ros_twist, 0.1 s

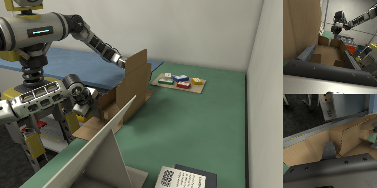R 370 12 38, -6 51 -86, -9 85 52, 0. L 389 223 79, 12 -99 -2, -99 -12 -1, 90. Base. Camera 943 -540 511, -48 76 -44, 85 53 0

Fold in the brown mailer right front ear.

right_twist: {linear: {x: -0.024, y: 0.140, z: 0.004}, angular: {x: -0.38, y: 0.28, z: 0.10}}
right_gripper: {position: 0.000}
left_twist: {linear: {x: 0.000, y: 0.000, z: 0.000}, angular: {x: 0.00, y: 0.00, z: 0.00}}
left_gripper: {position: 0.091}
cmd_vel: {linear: {x: 0.000, y: 0.000}, angular: {z: 0.00}}
